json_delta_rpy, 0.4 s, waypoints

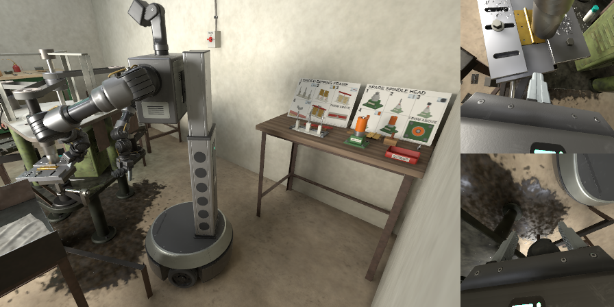R 414 -106 532, 8 12 -99, -86 50 0, 81. L 618 53 703, 62 -17 -76, -26 -96 0, 0. Base. Camera -327 1132 1330, 5 -90 -44, -100 -6 0

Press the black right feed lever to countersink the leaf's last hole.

{"right": {"position": {"x": -0.9, "y": -0.9, "z": -15.6}, "rotation": {"roll": 0.0, "pitch": 0.4, "yaw": 0.1}}, "left": {"position": {"x": 0.7, "y": 0.0, "z": -0.6}, "rotation": {"roll": 0.2, "pitch": 0.3, "yaw": 0.1}}, "base": {"forward": 0.3, "left": 0.0, "turn_left": 0.0}}
